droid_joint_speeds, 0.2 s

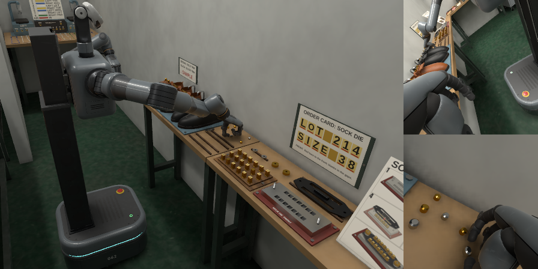R joints 67 84 -90 108 47 -45 77, 625 -348 766, 0 0 -100, 97 -23 0, 12, tips 17 26 107, 26 66 109, 6 44 75, -13 40 66. L joints -43 55 62 129 120 -104 -67, 250 441 876, 2 0 -100, -21 98 0, 45, tips 17 -4 124, 27 -88 125, 6 -44 75, -13 -40 66. Torso joints 508. Base. Camera -140 -1425 1485, 42 77 -48, 88 -47 3

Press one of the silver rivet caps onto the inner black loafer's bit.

[-0.03, -0.03, 0.00, -0.02, -0.04, 0.01, 0.03, 0.87, 0.000, 0.000, 0.000, 0.000, 0.000, 0.000, 0.000, 0.000, 0.000, 0.000, 0.000, 0.000, 0.00, 0.00, 0.00, 0.00, 0.00, 0.00, 0.00, 0.53, 0.000, 0.000, 0.000, 0.000, 0.000, 0.000, 0.000, 0.000, 0.000, 0.000, 0.000, 0.000, 0.000, 0.000, 0.000, 0.00]
